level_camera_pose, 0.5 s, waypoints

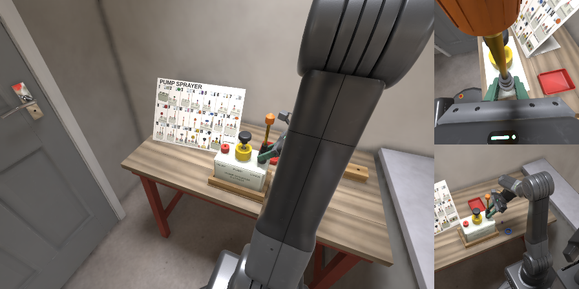R 160 499 524, -57 74 35, 52 0 86, 31. Base. Camera 676, 0 66 75, 100 0 0
R540625381443574535552500586031 B500500500

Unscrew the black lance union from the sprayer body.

R540625381434574512518500598000
